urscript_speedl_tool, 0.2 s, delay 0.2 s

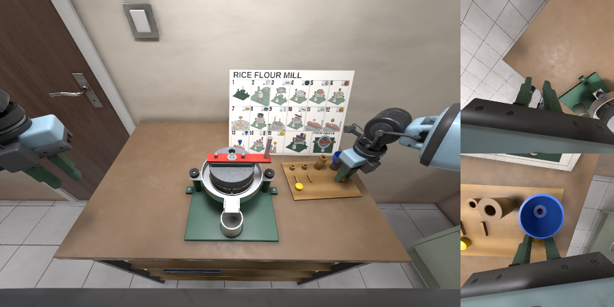R 374 450 317, 0 100 0, 95 0 32, 25. L -334 277 191, 0 100 0, 86 0 52, 24. Base. Head 0 47. Camera 479, 0 73 68, 100 0 0

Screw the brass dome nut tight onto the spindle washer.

speedl(in_tool([-0.002, -0.006, -0.110, 0.00, 0.00, 0.00]), a=5) # right
rq_move(211) # right
speedl(in_tool([0.000, 0.000, 0.000, 0.00, 0.00, 0.00]), a=5) # left
rq_move(199) # left
set_base([0.000, 0.000, 0.00])
set_head([0.00, 0.00])
